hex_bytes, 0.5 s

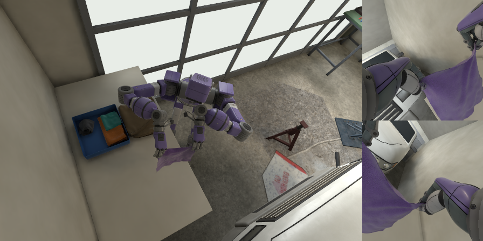R 40 1105 360, -14 88 -46, 25 -42 -87, 0, tips 12 43 124, 22 48 125, 4 49 126, -13 47 122. L 236 1106 417, -6 90 -43, -6 42 90, 0, tips 15 -45 122, 21 -58 124, 5 -55 124, -13 -54 122. Base. Camera 1469, 13 87 47, 99 -15 0

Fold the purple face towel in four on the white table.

800800800800800800FEB800800800800800800800800800800800800800800800800800800FFF8008008008008008008008008008008008005B7532999
